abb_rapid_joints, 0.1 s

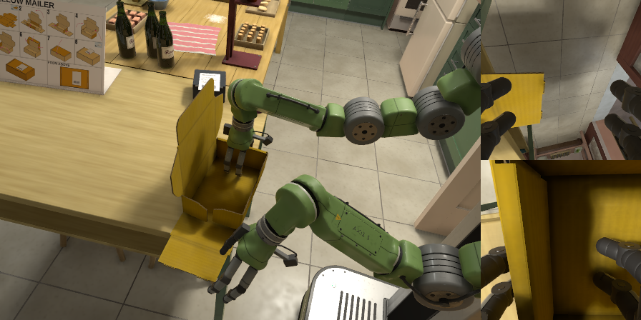R joints -12 19 40 43 44 -127 -34, 591 -96 799, 1 -3 -100, -2 100 -3, 64, tips 18 -40 147, 18 40 146, -18 40 147, -18 -40 147. L joints 4 -33 61 89 22 -110 -57, 488 285 855, 42 27 -87, -13 96 23, 90, tips 18 53 147, 18 -53 146, -18 -53 146, -18 53 147. Torso joints 651. Base. Camera 401 627 1538, 18 -69 -70, -94 -33 9
T_ROB_R: MoveAbsJ [-12.0,18.8,40.1,42.9,43.8,-127.4,-34.0], vmax, fine, tool0;
T_ROB_R: g_MoveTo 64.2;
T_ROB_R: Set_thumb [18.2,-39.8,146.8];
T_ROB_R: Set_index [18.4,40.4,146.4];
T_ROB_R: Set_middle [-18.4,39.5,146.7];
T_ROB_R: Set_ring [-18.4,-39.8,146.7];
T_ROB_L: MoveAbsJ [3.8,-33.4,61.5,89.0,21.8,-110.4,-56.8], vmax, fine, tool0;
T_ROB_L: g_MoveTo 90.3;
T_ROB_L: Set_thumb [18.5,53.0,146.5];
T_ROB_L: Set_index [18.4,-53.3,146.0];
T_ROB_L: Set_middle [-18.4,-52.7,146.3];
T_ROB_L: Set_ring [-18.4,52.6,146.7];
Set_torso [650.6];
Set_base [0.0,0.0,0.0];

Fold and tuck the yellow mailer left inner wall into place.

T_ROB_R: MoveAbsJ [-13.2,19.0,38.5,41.6,40.2,-125.2,-34.4], vmax, fine, tool0;
T_ROB_R: g_MoveTo 72.0;
T_ROB_R: Set_thumb [18.3,-39.5,147.2];
T_ROB_R: Set_index [18.4,47.2,149.4];
T_ROB_R: Set_middle [-18.4,53.5,146.7];
T_ROB_R: Set_ring [-18.4,-39.6,146.7];
T_ROB_L: MoveAbsJ [4.4,-38.7,52.2,96.6,8.5,-93.7,-61.1], vmax, fine, tool0;
T_ROB_L: g_MoveTo 90.4;
T_ROB_L: Set_thumb [18.5,53.1,146.5];
T_ROB_L: Set_index [18.4,-53.0,146.1];
T_ROB_L: Set_middle [-18.4,-53.0,146.3];
T_ROB_L: Set_ring [-18.4,52.9,146.7];
Set_torso [647.2];
Set_base [0.1,0.0,0.0];
